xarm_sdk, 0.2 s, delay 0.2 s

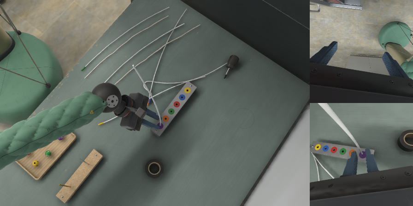R 883 257 64, 64 37 -67, 49 -87 0, 20. L 154 641 321, 0 0 -100, 0 -100 0, 110. Camera 1042 65 1135, -19 21 -96, 71 71 2
right.set_servo_cartesian([883.5, 257.4, 64.5, -179.6, -47.6, 29.3])
right.set_gripper_position(158)
left.set_servo_cartesian([153.7, 641.4, 320.7, 179.8, 0.2, 0.0])
left.set_gripper_position(850)

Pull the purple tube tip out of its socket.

right.set_servo_cartesian([885.4, 258.9, 64.2, -179.8, -48.0, 29.4])
right.set_gripper_position(135)
left.set_servo_cartesian([152.9, 641.3, 320.8, 179.9, 0.1, 0.0])
